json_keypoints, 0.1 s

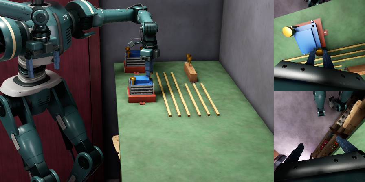R 291 -198 1052, 0 0 -100, 0 100 0, 110. L 372 333 913, 1 0 -100, -31 95 0, 23. Base. Camera 1562 -1133 1623, -60 70 -39, 76 65 0
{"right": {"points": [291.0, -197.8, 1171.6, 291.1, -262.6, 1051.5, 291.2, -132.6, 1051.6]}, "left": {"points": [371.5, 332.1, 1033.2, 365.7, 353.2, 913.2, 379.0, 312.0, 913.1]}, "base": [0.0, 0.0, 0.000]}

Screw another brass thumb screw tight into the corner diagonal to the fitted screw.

{"right": {"points": [291.1, -197.8, 1171.5, 291.2, -262.6, 1051.4, 291.3, -132.6, 1051.6]}, "left": {"points": [373.4, 331.0, 1034.2, 375.5, 347.9, 914.4, 369.5, 317.2, 914.0]}, "base": [-0.1, 0.0, 0.000]}
